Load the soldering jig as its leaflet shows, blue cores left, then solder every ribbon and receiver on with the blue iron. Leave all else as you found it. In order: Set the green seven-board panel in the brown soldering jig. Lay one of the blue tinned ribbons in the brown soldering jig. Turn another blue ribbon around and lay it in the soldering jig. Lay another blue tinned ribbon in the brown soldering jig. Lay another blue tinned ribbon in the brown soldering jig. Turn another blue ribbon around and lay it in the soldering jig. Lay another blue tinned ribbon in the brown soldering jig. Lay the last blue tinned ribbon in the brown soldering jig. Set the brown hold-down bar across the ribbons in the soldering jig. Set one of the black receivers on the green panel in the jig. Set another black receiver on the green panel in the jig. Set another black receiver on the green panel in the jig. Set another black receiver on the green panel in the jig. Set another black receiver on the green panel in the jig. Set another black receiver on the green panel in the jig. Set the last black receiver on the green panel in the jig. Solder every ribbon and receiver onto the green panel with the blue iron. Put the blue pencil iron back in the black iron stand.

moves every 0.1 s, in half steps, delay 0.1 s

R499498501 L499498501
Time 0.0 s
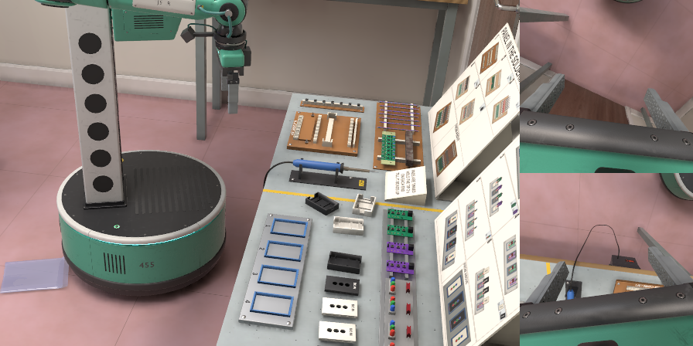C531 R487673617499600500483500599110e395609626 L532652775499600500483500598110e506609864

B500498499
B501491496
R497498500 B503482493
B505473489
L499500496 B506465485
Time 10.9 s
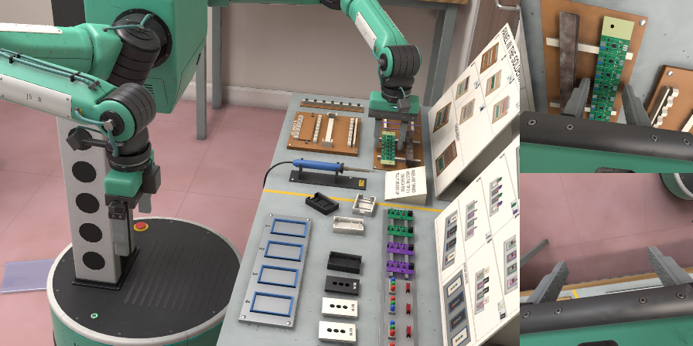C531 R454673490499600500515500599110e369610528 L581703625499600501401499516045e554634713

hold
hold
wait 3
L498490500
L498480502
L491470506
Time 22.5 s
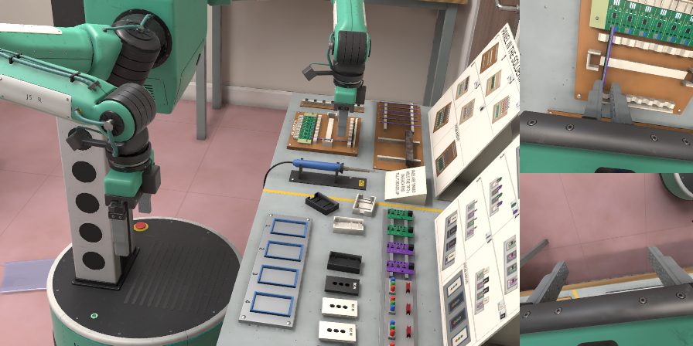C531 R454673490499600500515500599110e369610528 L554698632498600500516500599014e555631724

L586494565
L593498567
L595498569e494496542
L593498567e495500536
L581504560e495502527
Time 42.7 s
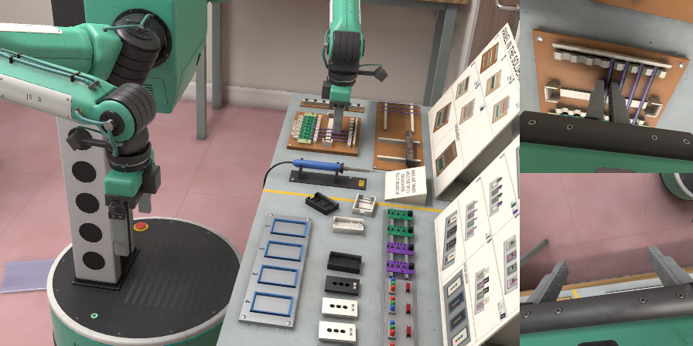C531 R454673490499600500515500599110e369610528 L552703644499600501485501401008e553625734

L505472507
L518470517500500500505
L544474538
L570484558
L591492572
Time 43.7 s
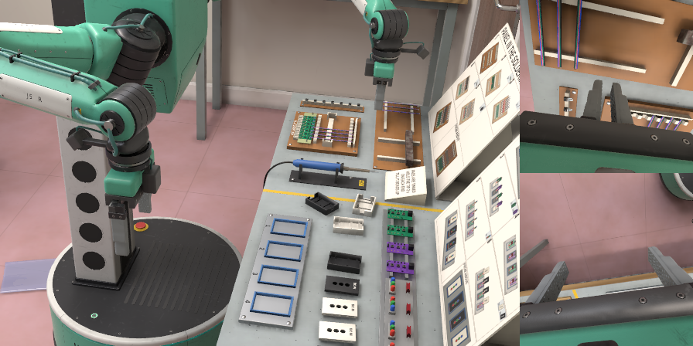C531 R454673490499600500515500599110e369610528 L584697668498600500485500401013e549625752

L546516536500500498500
L522518518
L505516507
L501510504
hold
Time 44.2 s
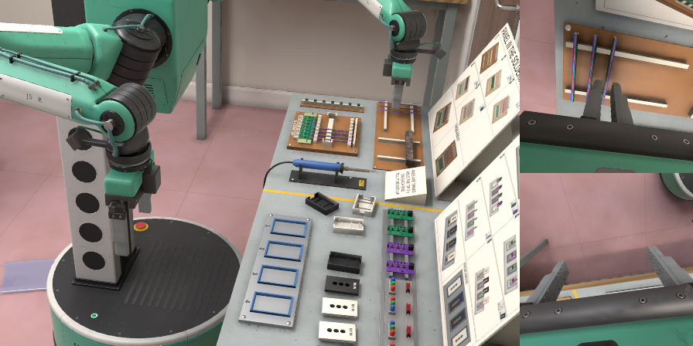C531 R454673490499600500515500599110e369610528 L593701674499600500485500401013e549628754

L498500500
hold
hold
L498506500
L498512500
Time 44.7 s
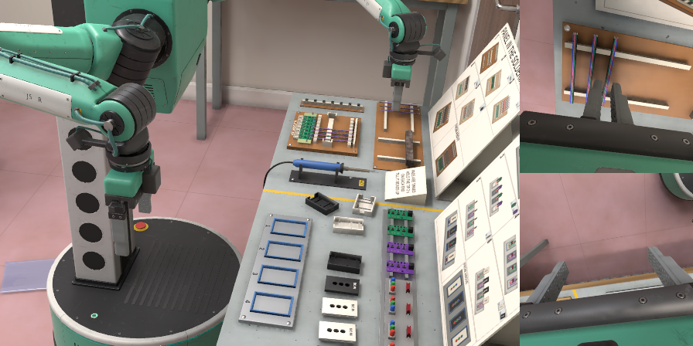C531 R454673490499600500515500599110e369610528 L593702674499600500485500401013e549628754

L498512502
L498508502
hold
L498500500500502500500
L498498500500502500494
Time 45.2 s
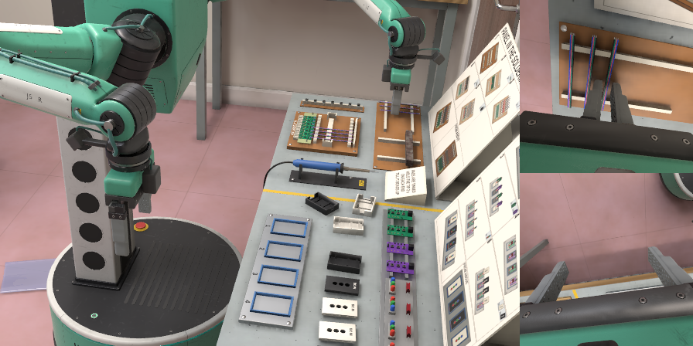C531 R454673490499600500515500599110e369610528 L593704674499600500485500401013e549629753

hold
L498498502
L498498502498500500497
hold
hold
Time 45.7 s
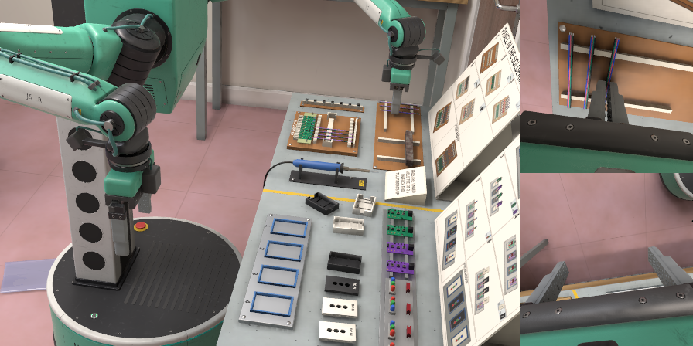C531 R454673490499600500515500599110e369610528 L593704674499600500484500401004e549629754

L498490502500500500508
L498480502
L496470501500506498500
L491468496500518498500
L480472490500542500500
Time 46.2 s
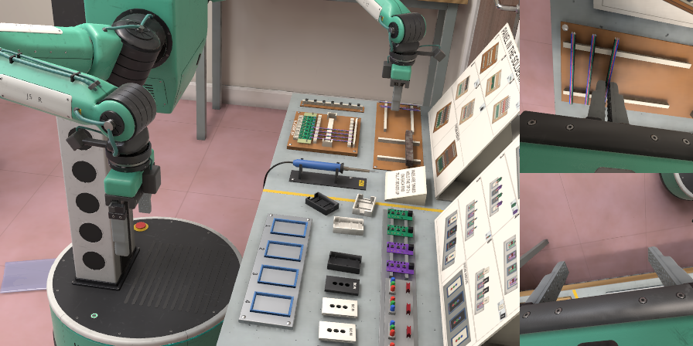C531 R454673490499600500515500599110e369610528 L592701674499600500482499402005e549628754

L468480482502568500500
L461488477502586500500
L458494474500594500500e502496491
L456498472500598500500
L454498472500600500500
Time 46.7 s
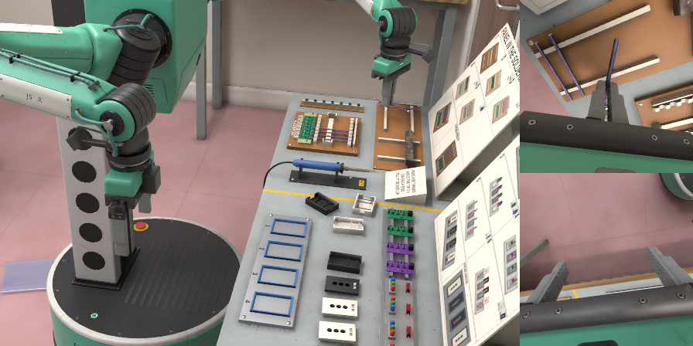C531 R454673490499600500515500599110e369610528 L585697669499600500429500429005e549626753

L454498472498600500500
L456500474498598500500
L456500474500598500500
L454498472500600500500e506500480
L454498472500600500500e506496478
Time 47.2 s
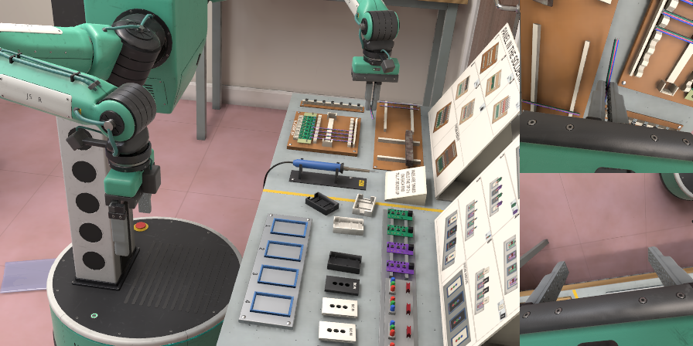C531 R454673490499600500515500599110e369610528 L573697661500600500401500511005e550628751

L456498474500598500500
L456500474500598500500
L456498474500598500500
L456498474500598500500
L456498474500594500500
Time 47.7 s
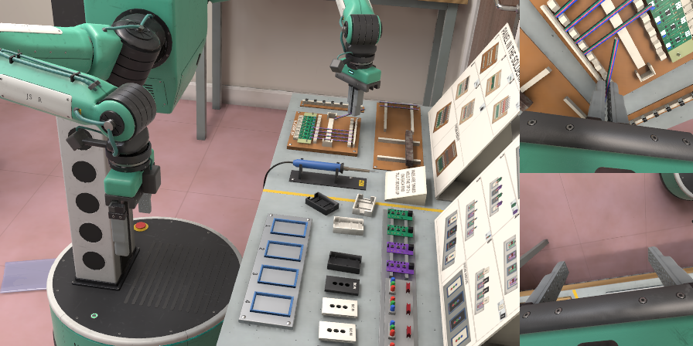C531 R454673490499600500515500599110e369610528 L562697654499600500447500585005e551628746

L461502477502584500500
L470506483502568500500e505498475
L480514490500544500500
L489518496500524500500
L496516501
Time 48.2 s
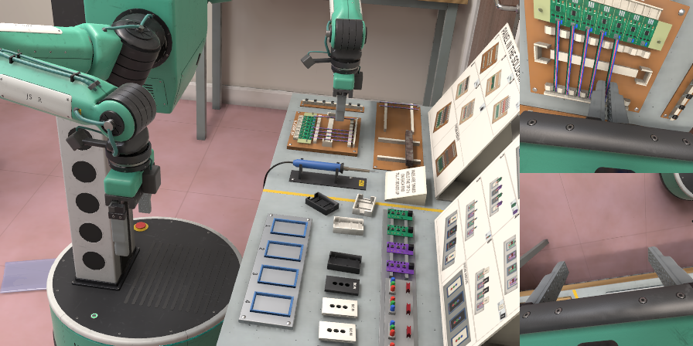C531 R454673490499600500515500599110e369610528 L553699648499600501514499599005e553630740

L498508502
L498502502
hold
hold
L500502502
L502506500
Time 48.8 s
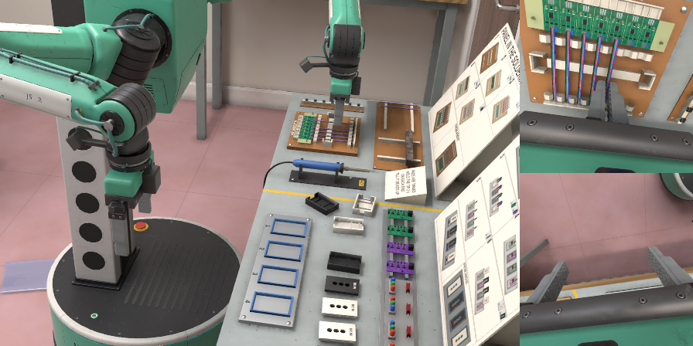C531 R454673490499600500515500599110e369610528 L553701648499600501516499599005e553630740

L502508500
L500508502
L498506502
L498504502
L498502502
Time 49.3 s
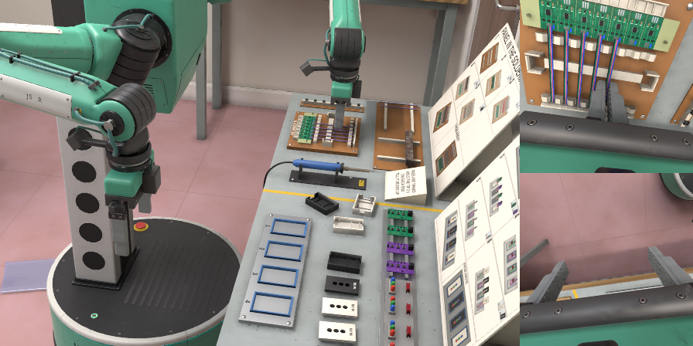C531 R454673490499600500515500599110e369610528 L553703648499600501515499599005e553632739

hold
hold
L498500502498500500510
L498500502498500500504
hold
L498498498
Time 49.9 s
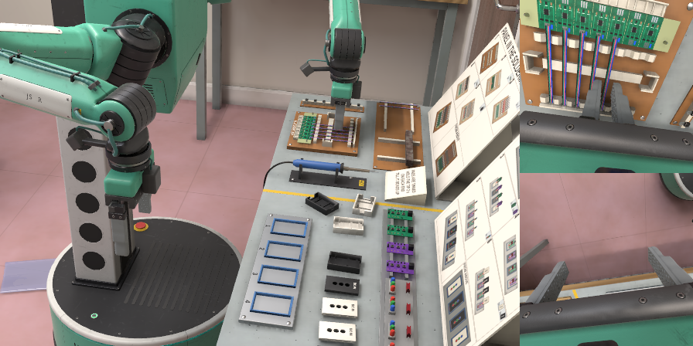C531 R454673490499600500515500599110e369610528 L553703648499600500515500599007e553632740

hold
hold
hold
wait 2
L498490502
L501480504
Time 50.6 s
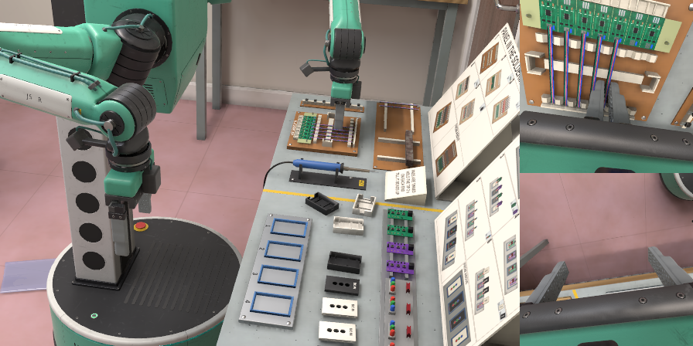C531 R454673490499600500515500599110e369610528 L553703648499600500515500599007e553632740

L505470507
L515468513500500500506
L538474529
L562484547
L579492558
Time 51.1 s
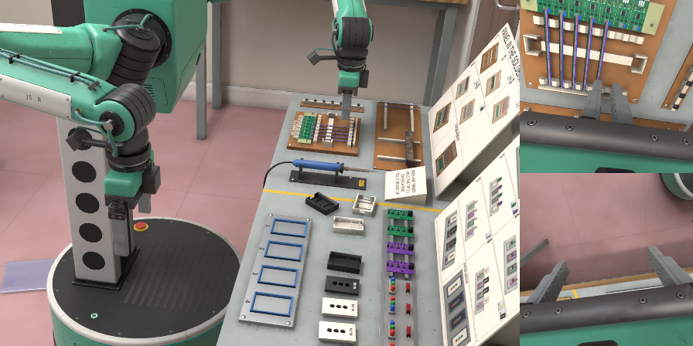C531 R454673490499600500515500599110e369610528 L561696653499600500515500599013e551629745

L586496563
L588500564
L590500564
L588498562
L586498563
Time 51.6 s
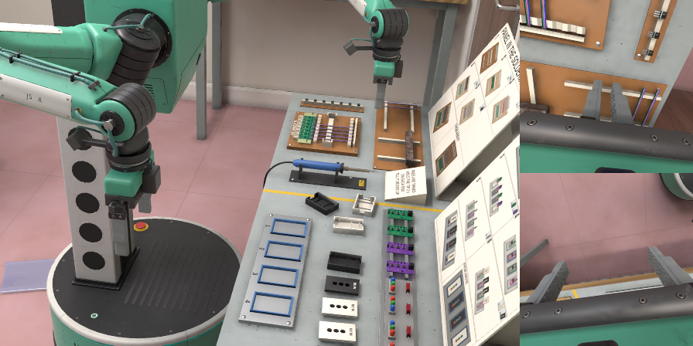C531 R454673490499600500515500599110e369610528 L583696668498600500515500599013e549631753

L576504554e496502511
L562512545e499506504
L538518529e502508498
L517520515
L505514505
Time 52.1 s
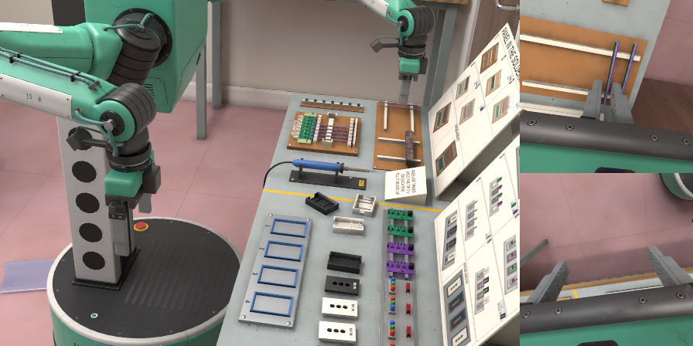C531 R454673490499600500515500599110e369610528 L599700679498600500515501599013e548633756

L500508502
L498504502
hold
hold
hold
L500506502
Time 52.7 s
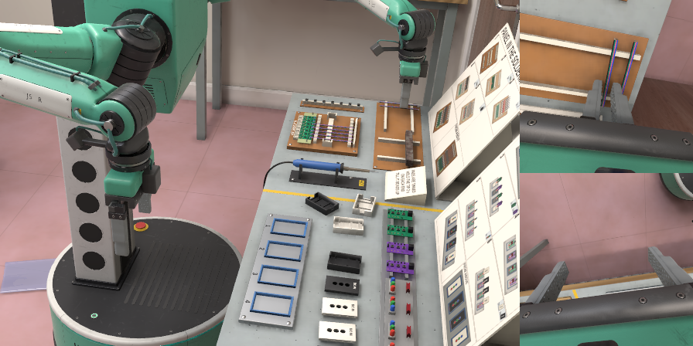C531 R454673490499600500515500599110e369610528 L599701679499600500515500599013e548633756

L500514502
L500514502
L500508502500500498500
hold
hold
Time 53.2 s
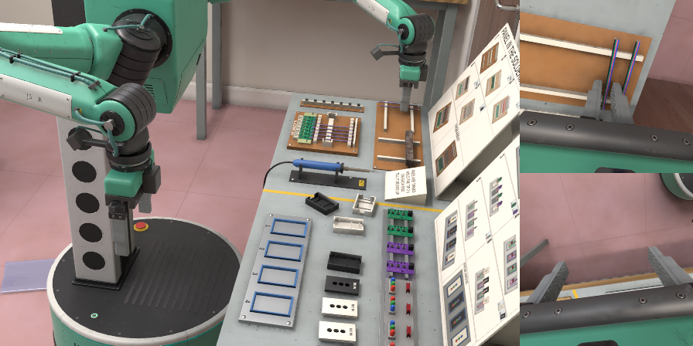C531 R454673490499600500515500599110e369610528 L599704679499600500515500599013e548635756

hold
L498500502500500500493
hold
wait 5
L498490502
L496480501
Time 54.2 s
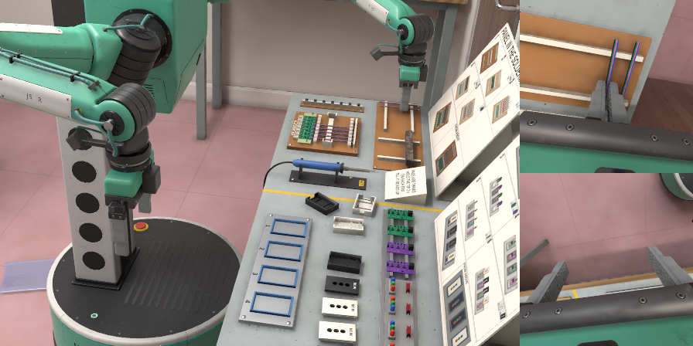C531 R454673490499600500515500599110e369610528 L599704679500600500515500599005e548635756

L489470496
L477468488
L450470471
L420478455
L399488442
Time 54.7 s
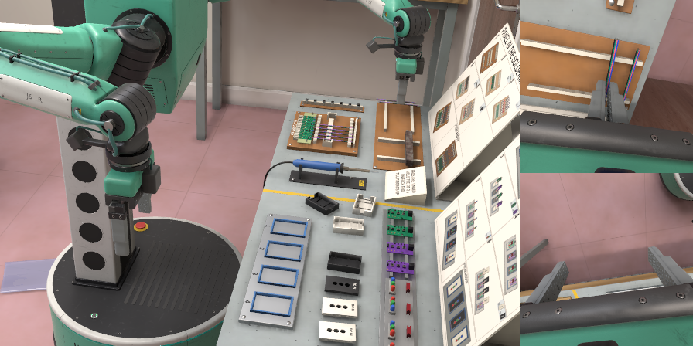C531 R454673490499600500515500599110e369610528 L594698676500600500515500599005e548632756

L387494434e508486476
L385498433
L388500436
L401502444
L420506455
